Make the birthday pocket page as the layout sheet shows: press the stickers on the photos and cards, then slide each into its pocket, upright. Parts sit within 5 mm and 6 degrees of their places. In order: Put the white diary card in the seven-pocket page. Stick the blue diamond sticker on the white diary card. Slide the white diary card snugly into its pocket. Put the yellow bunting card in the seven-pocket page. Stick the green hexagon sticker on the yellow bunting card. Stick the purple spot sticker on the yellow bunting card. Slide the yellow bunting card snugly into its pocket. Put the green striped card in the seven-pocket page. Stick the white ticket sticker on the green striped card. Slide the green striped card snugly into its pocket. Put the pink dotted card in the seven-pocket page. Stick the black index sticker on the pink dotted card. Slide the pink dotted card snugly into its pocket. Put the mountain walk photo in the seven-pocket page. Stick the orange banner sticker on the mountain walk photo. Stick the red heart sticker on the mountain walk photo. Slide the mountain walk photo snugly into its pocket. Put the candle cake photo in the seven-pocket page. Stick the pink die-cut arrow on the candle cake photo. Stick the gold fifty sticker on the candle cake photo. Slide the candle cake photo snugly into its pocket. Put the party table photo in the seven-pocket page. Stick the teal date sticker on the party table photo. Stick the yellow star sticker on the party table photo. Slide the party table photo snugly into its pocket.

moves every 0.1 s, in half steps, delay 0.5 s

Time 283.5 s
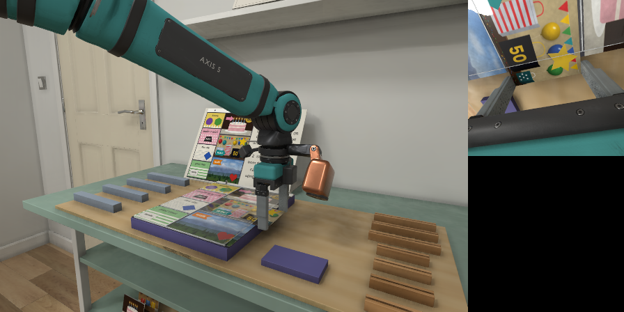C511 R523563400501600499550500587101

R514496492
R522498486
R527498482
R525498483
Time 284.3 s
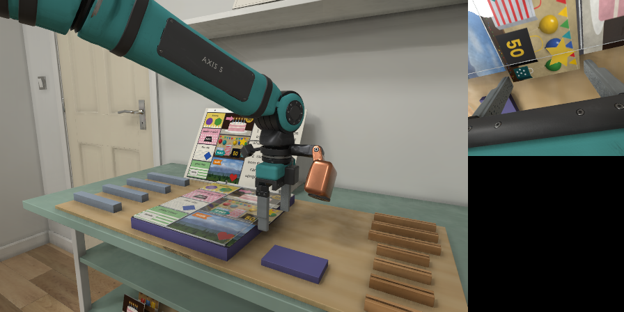C511 R525563400500600501550500587110

R487498506
R478496510
R471496515
R470496515
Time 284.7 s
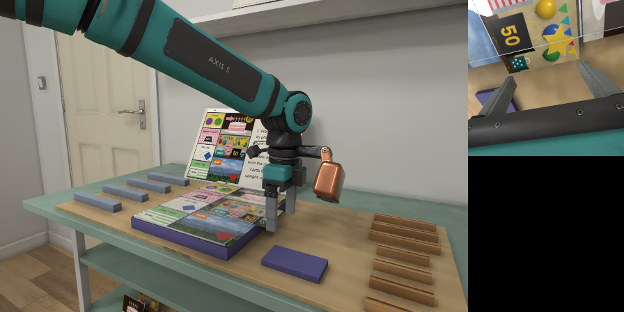C511 R528563398500600501550500587087

R473498514
R479498511
hold
hold
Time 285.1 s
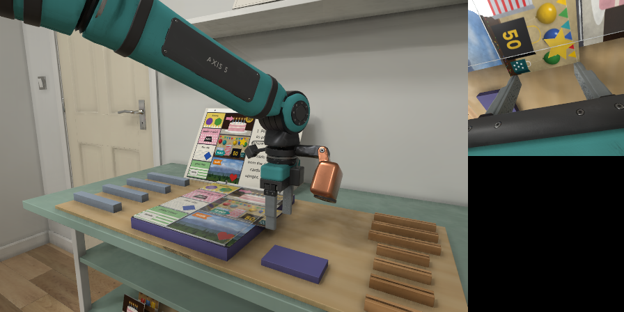C511 R526563399500600500550500587082

hold
R501496497
R504490494
R504468494
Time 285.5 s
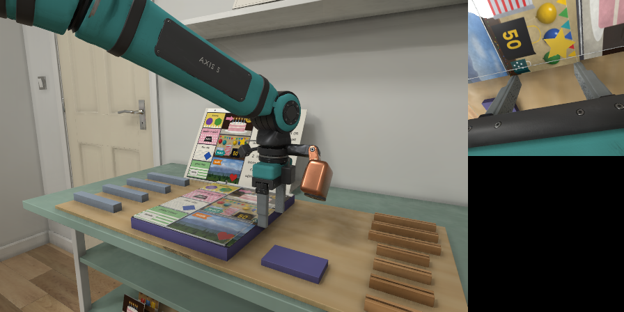C511 R522563401500600500550500587082

R497442499
R476416510
R454402524
R428404540
R408416553
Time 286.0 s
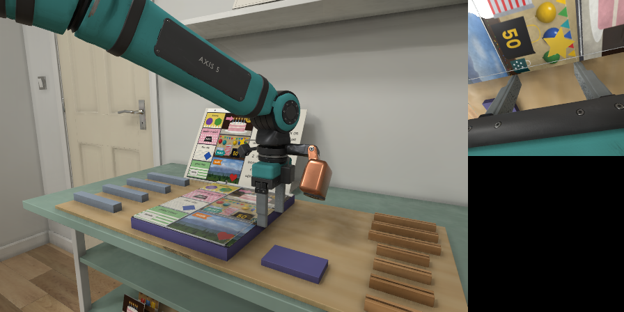C511 R522563401500600500550500587082

R396426561
R388432564
R386436565
R384436564
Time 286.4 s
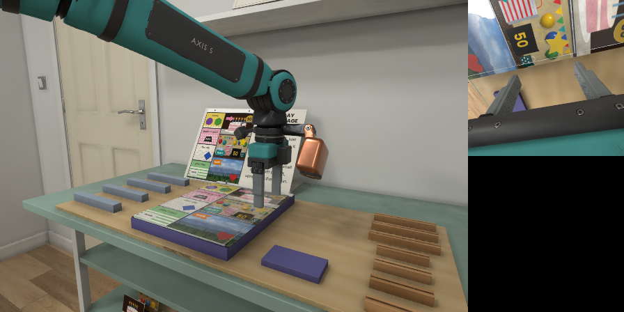C511 R519551403500600501550500587082

R385436566
R386436565
R390440563
R397444558
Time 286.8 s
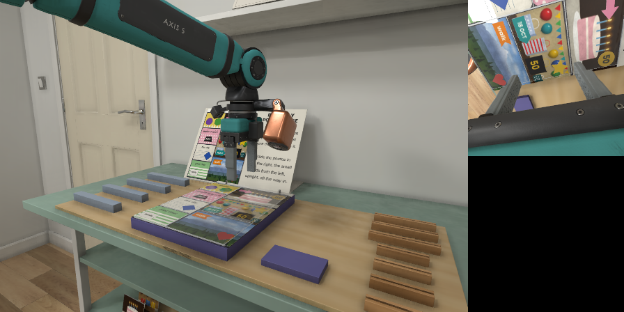C511 R504540412500600500550500587082

R416454548
R435464535
R461478521
hold
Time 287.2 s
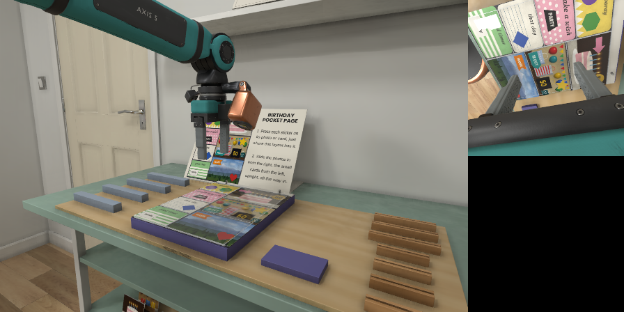C511 R487531422500600500550500587082

R491494504
hold
hold
hold
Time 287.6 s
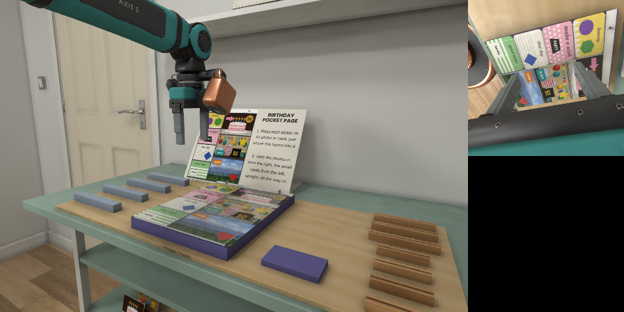C511 R474524429500600500550500587082

hold
hold
hold
hold
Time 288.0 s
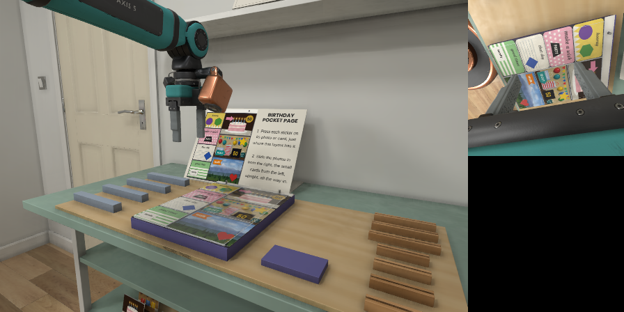C511 R473523430500600500550500587082

hold
hold
hold
hold
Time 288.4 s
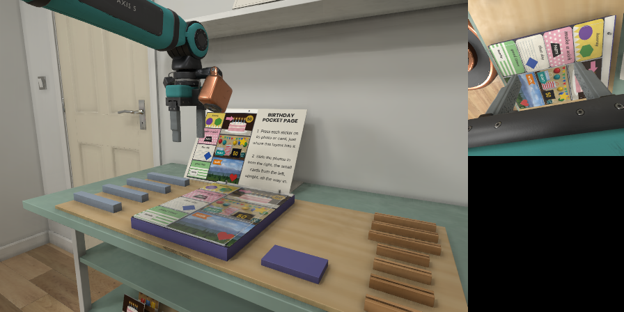C511 R472523430500600500550500587082

hold
hold
hold
hold
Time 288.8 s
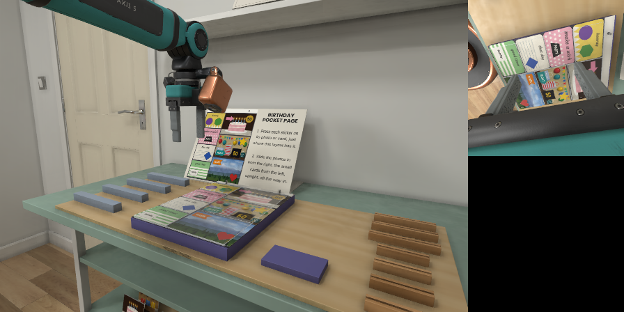C511 R472523430500600500550500587082

done
